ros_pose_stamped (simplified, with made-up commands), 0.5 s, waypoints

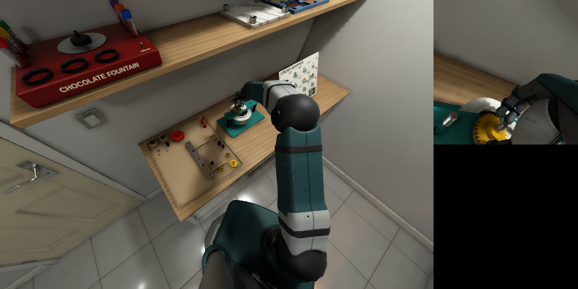R 658 372 155, 0 0 -100, 86 51 0, 34, tips 16 21 124, 24 70 125, 7 70 125. Base. Head 26 58. Camera 2 203 782, 48 23 -85, 43 -90 0
pose: {position: {x: 0.6582, y: 0.3723, z: 0.1549}, orientation: {x: -0.496, y: -0.868, z: 0.000, w: 0.001}}
gripper: {position: 0.0340}
thumb: {thumb_x: 0.0156, thumb_y: 0.0210, thumb_z: 0.1241}
index: {index_x: 0.0241, index_y: 0.0702, index_z: 0.1254}
middle: {middle_x: 0.0065, middle_y: 0.0700, middle_z: 0.1248}
base: {forward: 0.0000, left: 0.0000, turn_left: 0.000}
head: {pan: 0.446, tilt: 1.012}

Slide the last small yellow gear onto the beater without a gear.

pose: {position: {x: 0.6584, y: 0.3712, z: 0.1554}, orientation: {x: -0.497, y: -0.868, z: 0.000, w: 0.001}}
gripper: {position: 0.0331}
thumb: {thumb_x: 0.0150, thumb_y: 0.0227, thumb_z: 0.1241}
index: {index_x: 0.0241, index_y: 0.0705, index_z: 0.1255}
middle: {middle_x: 0.0065, middle_y: 0.0717, middle_z: 0.1248}
head: {pan: 0.444, tilt: 1.011}
